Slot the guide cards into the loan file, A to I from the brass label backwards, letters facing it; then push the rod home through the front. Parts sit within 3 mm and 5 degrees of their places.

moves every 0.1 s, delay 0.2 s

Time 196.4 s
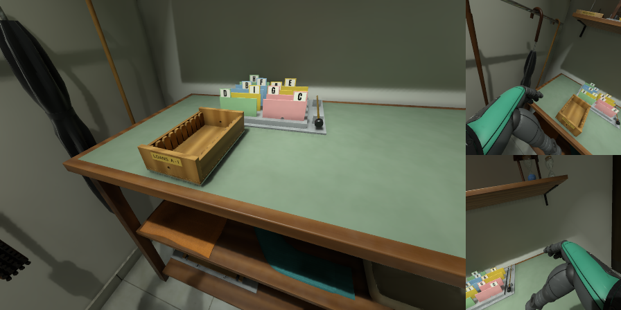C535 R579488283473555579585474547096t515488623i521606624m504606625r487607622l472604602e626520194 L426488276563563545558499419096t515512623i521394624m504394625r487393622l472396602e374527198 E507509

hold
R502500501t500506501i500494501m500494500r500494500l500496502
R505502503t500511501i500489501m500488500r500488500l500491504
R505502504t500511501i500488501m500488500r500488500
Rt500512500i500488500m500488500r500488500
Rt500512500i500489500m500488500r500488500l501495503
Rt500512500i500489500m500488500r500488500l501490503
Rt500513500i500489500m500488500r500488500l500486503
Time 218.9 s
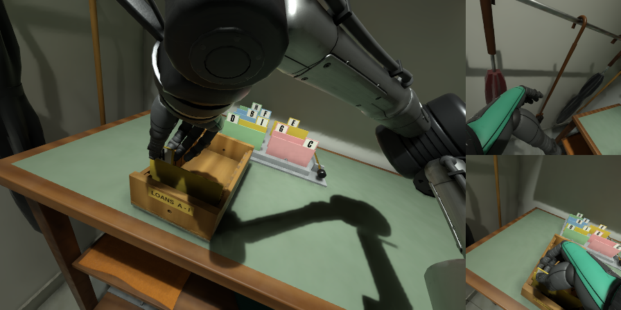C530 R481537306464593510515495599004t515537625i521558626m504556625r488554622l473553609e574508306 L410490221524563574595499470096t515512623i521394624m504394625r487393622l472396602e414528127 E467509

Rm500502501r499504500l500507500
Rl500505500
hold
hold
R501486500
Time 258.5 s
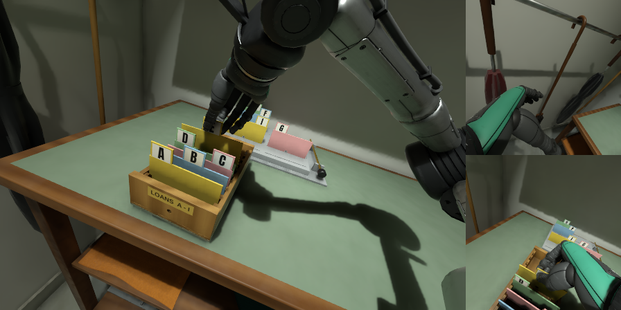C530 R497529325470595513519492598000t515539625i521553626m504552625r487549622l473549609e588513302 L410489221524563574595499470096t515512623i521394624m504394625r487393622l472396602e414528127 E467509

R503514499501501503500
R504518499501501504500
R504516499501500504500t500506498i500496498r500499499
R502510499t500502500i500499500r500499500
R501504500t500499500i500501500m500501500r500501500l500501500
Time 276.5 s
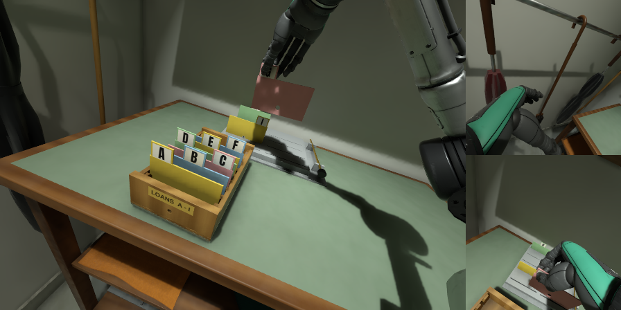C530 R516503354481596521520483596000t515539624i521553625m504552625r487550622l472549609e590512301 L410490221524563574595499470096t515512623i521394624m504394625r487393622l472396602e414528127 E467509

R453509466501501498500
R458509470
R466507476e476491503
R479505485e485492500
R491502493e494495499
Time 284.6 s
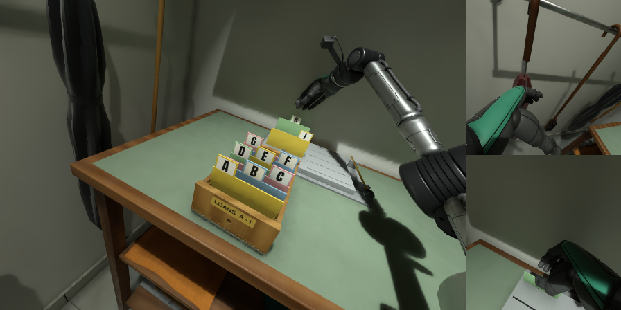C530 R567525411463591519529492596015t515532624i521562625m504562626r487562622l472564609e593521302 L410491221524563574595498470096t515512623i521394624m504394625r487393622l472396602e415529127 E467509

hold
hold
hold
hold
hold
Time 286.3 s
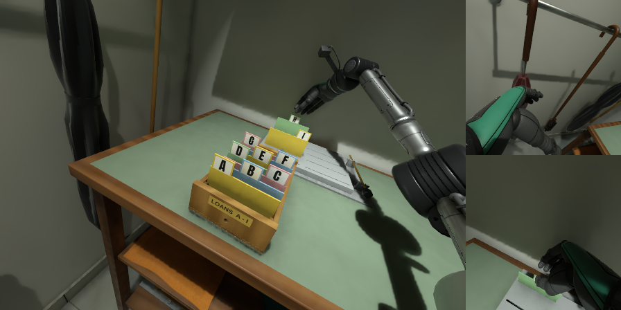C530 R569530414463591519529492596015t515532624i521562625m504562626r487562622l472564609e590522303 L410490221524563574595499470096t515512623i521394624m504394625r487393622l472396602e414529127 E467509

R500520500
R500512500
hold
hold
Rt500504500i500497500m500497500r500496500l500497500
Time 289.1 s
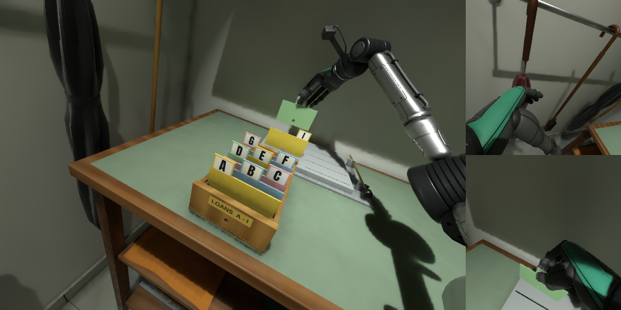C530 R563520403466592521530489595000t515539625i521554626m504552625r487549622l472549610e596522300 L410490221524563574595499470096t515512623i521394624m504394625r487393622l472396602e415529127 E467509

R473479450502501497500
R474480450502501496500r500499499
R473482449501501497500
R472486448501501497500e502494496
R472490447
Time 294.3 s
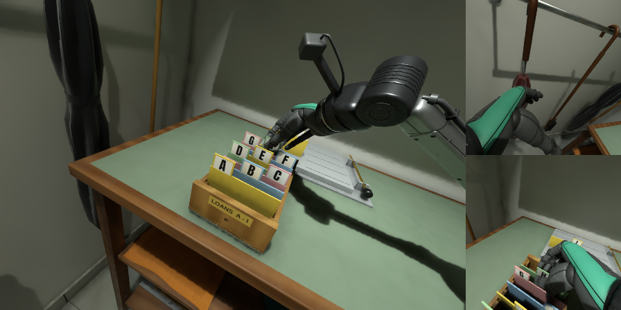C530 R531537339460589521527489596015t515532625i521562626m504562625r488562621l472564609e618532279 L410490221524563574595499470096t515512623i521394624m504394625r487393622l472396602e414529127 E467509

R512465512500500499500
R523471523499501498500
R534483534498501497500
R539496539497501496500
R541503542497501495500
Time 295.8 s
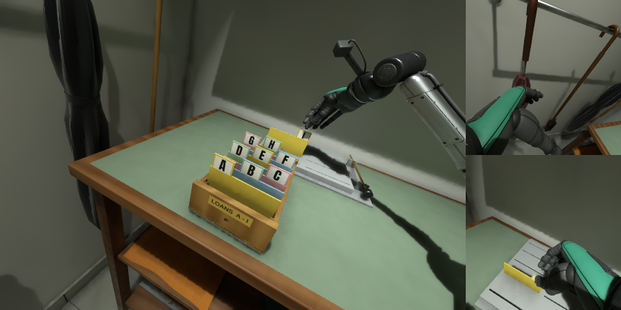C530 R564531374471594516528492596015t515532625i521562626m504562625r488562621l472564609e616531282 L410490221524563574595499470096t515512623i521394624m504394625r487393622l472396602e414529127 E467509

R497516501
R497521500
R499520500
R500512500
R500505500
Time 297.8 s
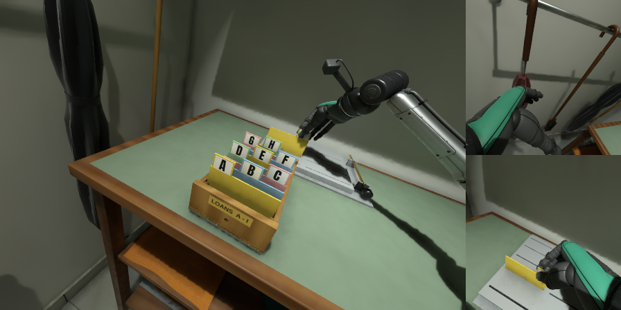C530 R563539374471594517528492596000t515540625i521554626m504554625r487550622l472550610e618532279 L410490221524563574595499470096t515512623i521394624m504394625r487393622l472396602e414529127 E467509

R488457480503501501500
R479464465505502501500
R473473453506502501500
R471478448507502502500
R470479448507502502500
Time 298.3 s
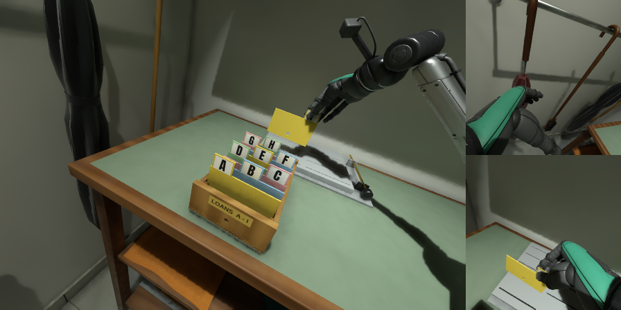C530 R559522367470593521530489595000t515540625i521554627m504554624r488549622l472550610e615530283 L410490221524563574595499470096t515512623i521394624m504394625r487393622l472396602e414529127 E467509

R469479449507502502500
R472481454506501501500
R478485462504501501500
R485491475502500501500
R493496489501500501500
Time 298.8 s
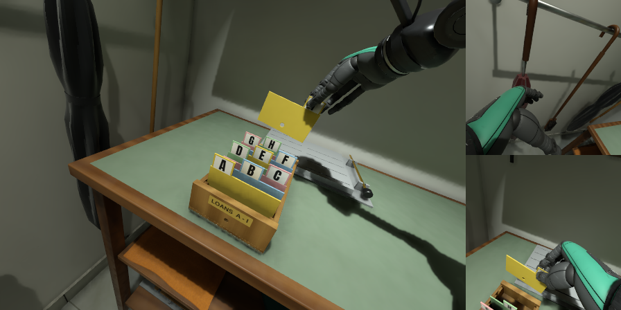C530 R546512344468589533534479592000t515540625i521554627m504554624r488549622l472550610e615528283 L410490221524563574595499470096t515512623i521394624m504394625r487393622l472396602e414529127 E467509

R498499497
hold
hold
R502508501499498501500
R504518503498497502500
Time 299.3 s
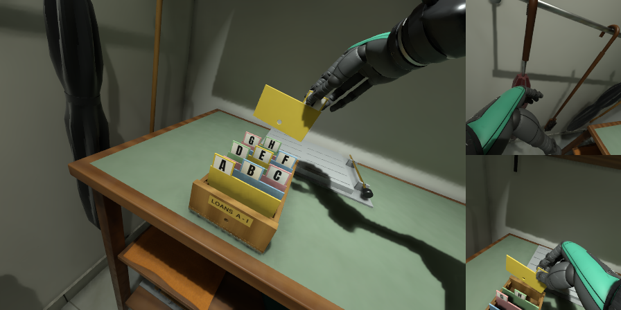C530 R541509336468588536535476591000t515540625i521554627m504554624r488549622l472550610e614527285 L410490221524563574595499470096t515512623i521394624m504394625r487393622l472396602e414529127 E467509

R506525504496496504500
R507526505496497504500
R506524505495498504500e512508482
R504522504495499503500e507507488
R502517503
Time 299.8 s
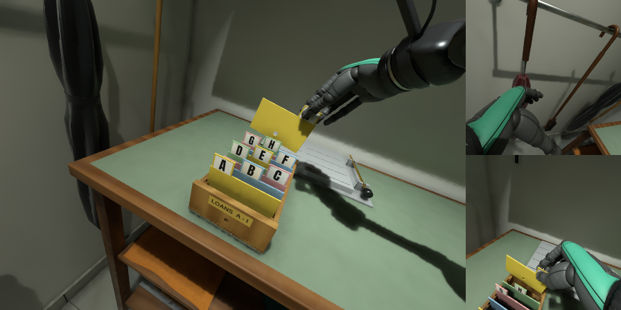C530 R543517337463588531532481593000t515540625i521554627m504554624r488549622l472550610e619530277 L410490221524563574595499470096t515512623i521394624m504394625r487393622l472396602e414529127 E467509

R502514500
R503513498
R503512498499500499500
R500512501498500496500t500508497r500497498
R495512503497500493500
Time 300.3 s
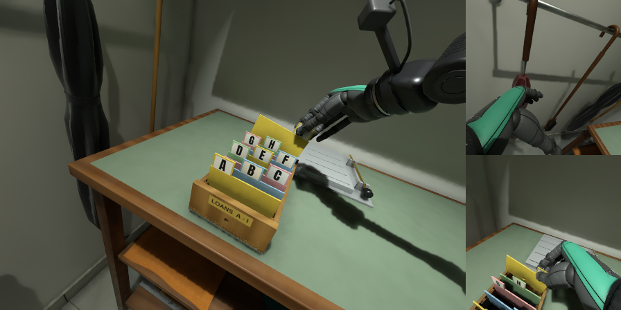C530 R544526338460588526531486594000t515540625i521554627m504554624r488549622l472550610e623533271 L410490221524563574595499470096t515512623i521394624m504394625r487393622l472396602e414529127 E467509

R495508502
hold
hold
R501499500
hold
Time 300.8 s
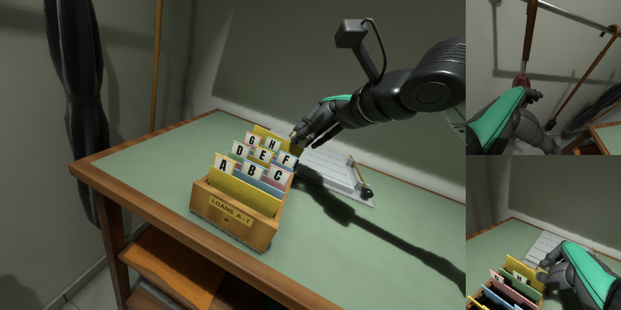C530 R544531338466591524531487594000t515539625i521553626m504554624r487548621l472550610e622532273 L410490221524563574595499470096t515512623i521394624m504394625r487393622l472396602e414529127 E467509

hold
R498506501498500497500
R496512501497500495500
R495517502497500494500
R495515502498500494500t500507498i500495498r500499499
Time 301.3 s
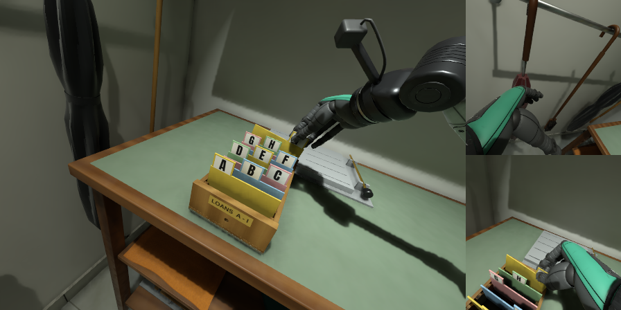C530 R544531338466591524531487594000t515539625i521553626m504554624r487548621l472550610e621532273 L410490221524563574595499470096t515512623i521394624m504394625r487393622l472396602e414529127 E467509

R497509501t500502499i500498499r500499500
R499503500t500499500i500501500m500501500r500501500l500501500
Rt500499500i500502500m500502500r500501500l500502500
Rt500498500i500502500m500503500r500502500l500503500
Rt500498500i500503500m500503500r500503500l500503500
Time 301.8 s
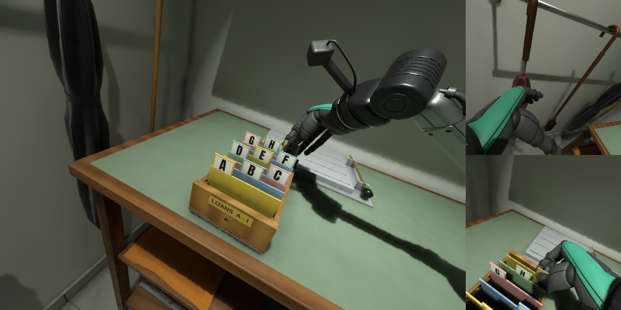C530 R542537339474594520530488595001t515538625i521554626m504554624r487549622l472550610e620532276 L410490221524563574595499470096t515512623i521394624m504394625r487393622l472396602e414529127 E467509

R500500500t500495500i499506500m500506501r500508500l500507500
Rt500495500i499508500m500506501r501508500l500510500
Ri500505499r500509500
Rr500506500l500507500
hold
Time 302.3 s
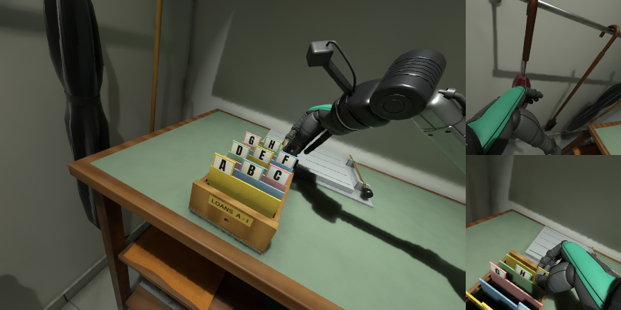C530 R542537339474594520530488595011t515534625i521560626m504560625r487556621l472557610e620532276 L410490221524563574595499470096t515512623i521394624m504394625r487393622l472396602e414529127 E467509

Rr500502500
hold
hold
R500497499i500499500 L501497499e503497497
R501489499e501488497 L501490498e508489492
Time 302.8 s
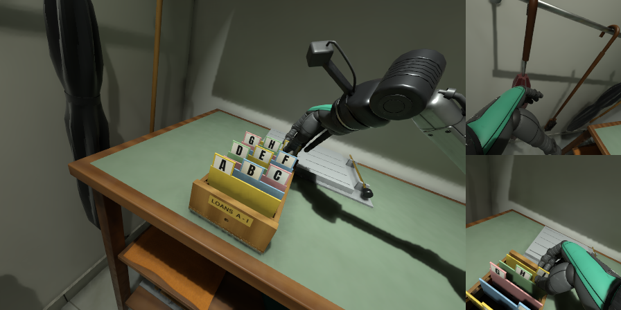C530 R542537339474594520530488595015t515532625i521562625m504562625r487562621l472564610e620532276 L410490221524563574595499470096t515512623i521394624m504394625r487393622l472396602e414529127 E467509

R501480498e503477495 L502482496501500501500e511479488
R502473498501500500500e503469494 L502474496e511470486
R501467498e502466496 L503469497e509465488
R501473499e502469497 L501473499e507467490
R499479500e501474498 L500478501e506472491
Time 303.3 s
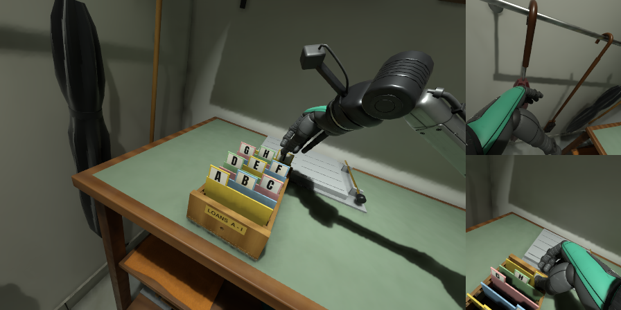C529 R540538342473594521529487595015t515532625i521561625m504562625r487562621l472564610e618532279 L409491222523562575596500471096t515512623i521394624m504394625r487393622l472396602e417529126 E467509

R499482501e502477497 L499482501e506475491
R500480500e501477497 L500480500e505474491
R501480500e501476497 L500479500e505473491
R500480500e501476498 L500480501e506472491
R499482501e501476498 L499481501e506472491
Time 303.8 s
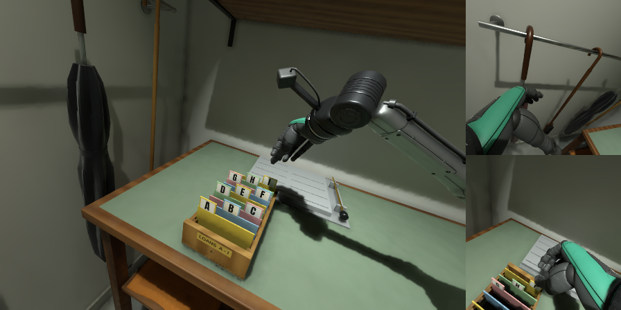C525 R534542349473594520528487595015t515532625i521561625m504562625r487562621l472564610e614534287 L405495227522563575596500472096t515512623i521394624m504394625r487393622l472396602e417530128 E467509

R499482501e500477499 L499481502e506471491
R499483501e499479500 L499481502500500499500e506470492
R500487502499500499500e500481499 L499486502e508472491
R499494502e500487499 L498493502e508479491
R499499501e500494500 L498499502e506489495
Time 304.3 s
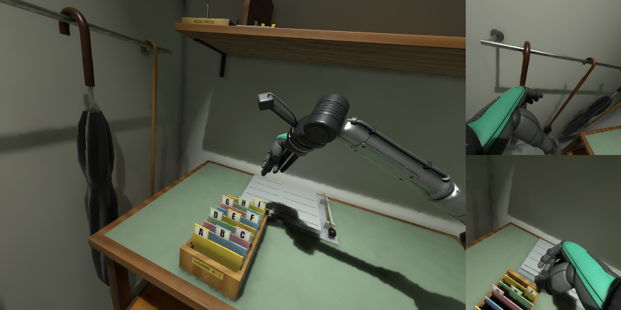C521 R528548357473594520527487596015t515532625i521561625m504562625r487562621l472564610e610539294 L401501234521563575596500473096t515512623i521394624m504394625r487393622l472396602e417531130 E467509

L499502501
hold
L500498500500500500500
hold
Ri500501500
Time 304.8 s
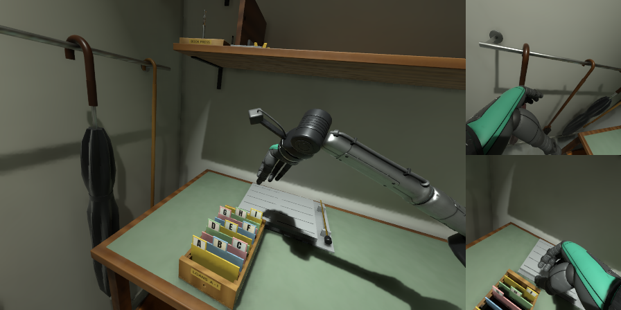C520 R526553360473595519526488596015t515532625i521561625m504562625r487562621l472564610e608541297 L398506237521563575596499473096t515512623i521394624m504394625r487393622l472396602e418532129 E467509

Rt499494501i500509502m500504501r500498499
Rt499479502i501524503m500517503r501486489l502494497
Rt499465500i502533501m501531502r502475469l507477483
Rt500463498i502532498m502532501r502480455l508474465
Rt501474496i502523496m502529497r501492458l505482458
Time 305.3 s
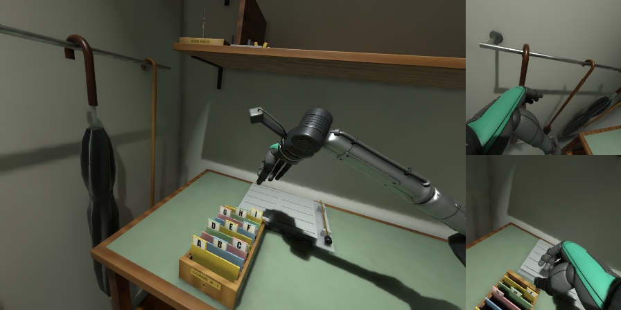C520 R526553360473594519526488596029t515525626i521571628m504567627r488558619l473563609e608541297 L398506237521563575596499473096t515512623i521394624m504394625r487393622l472396602e418532129 E467509

Rr500502478l501496470
Rr500501494
R500500500r500500498l500501496
Rt500503501i500499500m501500500r500500497l500501496
R505499501501497499500t500511502i500493501m500494500
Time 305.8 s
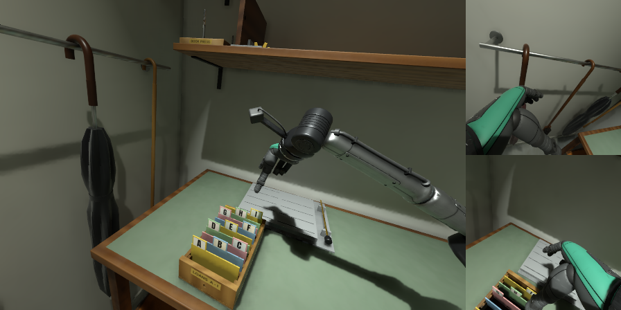C520 R526553360473594519526488596096t515488623i524605625m506606625r490540569l479538564e608541297 L398506237521563575596499473096t515512623i521394624m504394625r487393622l472396602e418532129 E467509

R513499503502493498500t500516501i500488500m500488500
R523499506502488496500t500512500i500492499m500488500
R529499507503485495500t500509499m500488500
R532498508504483494500t499510500i500494499m500488500
R533499508504482494500t499514500i500489500m500488500
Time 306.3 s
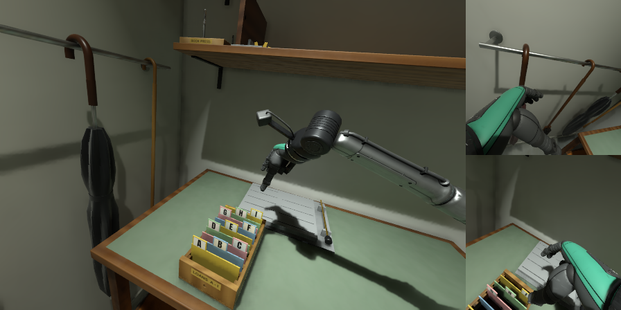C520 R531553361474595518517486597077t516502625i524592626m506596625r490540566l479539560e612536290 L398506237521563575596499473096t515512623i521394624m504394625r487393622l472396602e418532129 E467509

R533499509504481494500t500513500i500487500m500488500
R534499509505482494500t500511500i500488500m500488500
R534499509505482494500t500509500i500488500m500488500
R534499508505482494500t500508500i500488500m500488500
R533500508504482493500t500509500i500488500m500488500
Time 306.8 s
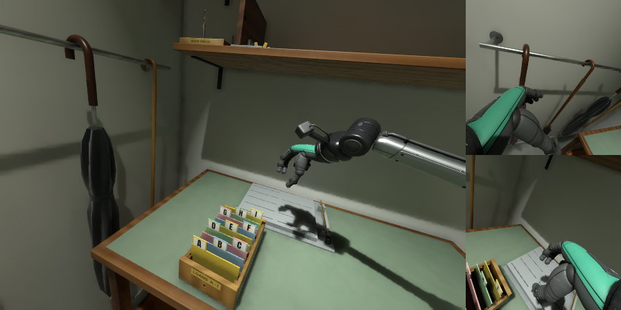C520 R547553366479596517485479597045t515518624i524579625m506578625r490540566l479539560e620526272 L398506237521563575596499473096t515512623i521394624m504394625r487393622l472396602e418532129 E467509

R533501508504482493500t500508500i500495500m500495500
R533503509504481493500t500503500i500495500m500495500
R533506509504481493500t500501500i500499500m500499500
R533510508504481493500t501503499i500497499m500497499r500501499l500500499
R532514508504482493500t500502500i500498500m500499500r500501500l501500500
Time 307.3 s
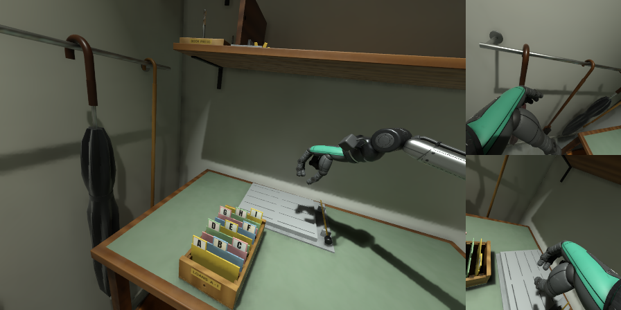C520 R563553370483597519454475585020t515529624i524565625m506564625r490540566l479539560e622528267 L398506237521563575596499473096t515512623i521394624m504394625r487393622l472396602e418532129 E467509

R533519508504482493500t500502500m500498500
R533524508504481493500t500505499i500497500m500497499r500500497l500500498
R533532508504481493500t500500501i500500501m500501500r501500500l500499500
R532539508504482494500t500499500i500501500m500501500
R531544508504483494500r500500502l500500501
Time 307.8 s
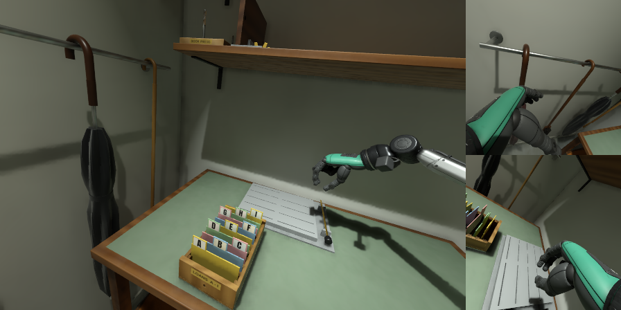C520 R580561375487597521427477564014t515532624i524562625m506561625r490540566l479539559e622534270 L398506237521563575596499473096t515512623i521394624m504394625r487393622l472396602e418532129 E467509

R531546508504483493500
R527542507504485494500
R521534505503488495500
R513520503502493497500
R505508501501497498500
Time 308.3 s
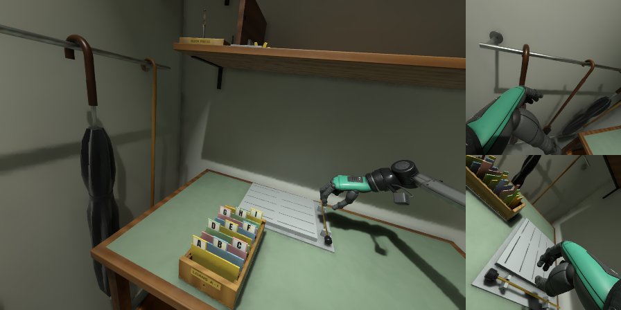C520 R595582379490597524410481539016t515531624i524562625m506562625r490540566l478539559e619538278 L398506237521563575596499473096t515512623i521394624m504394625r487393622l472396602e418532129 E467509

R501501500
hold
hold
R499509500
R498519499
